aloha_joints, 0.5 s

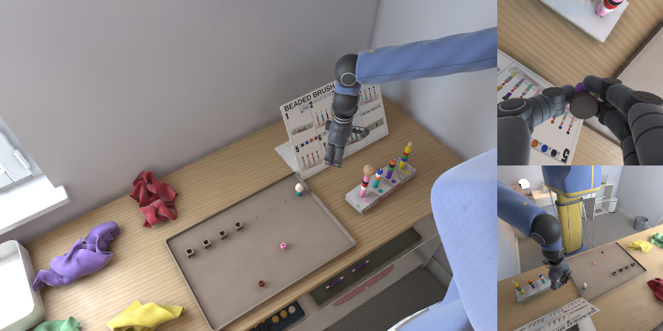R joints 89 66 -112 101 -68 -3 9, 663 -525 157, -3 2 -100, -42 91 3, 7, tips 0 -16 177, 15 13 178, -15 14 178. Torso joints 876. Base. Camera 133 215 1258, 50 -36 -79, -64 -77 -6
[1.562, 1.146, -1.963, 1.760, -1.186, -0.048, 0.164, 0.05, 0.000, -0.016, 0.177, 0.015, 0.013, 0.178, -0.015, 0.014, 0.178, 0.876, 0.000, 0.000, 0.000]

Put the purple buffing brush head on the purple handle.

[1.603, 1.256, -1.980, 1.796, -1.223, -0.045, -0.278, 0.00, 0.000, -0.009, 0.174, 0.015, 0.008, 0.176, -0.015, 0.009, 0.176, 0.876, 0.000, 0.000, 0.000]
